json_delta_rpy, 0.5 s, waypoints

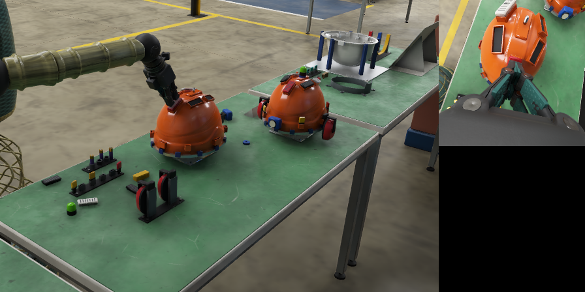R 681 -473 243, 44 31 -84, 57 -83 0, 0. Base. Camera 242 -2090 875, 32 84 -43, 94 -33 5

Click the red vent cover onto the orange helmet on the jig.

{"arm": {"position": {"x": 4.3, "y": 2.8, "z": -8.1}}}
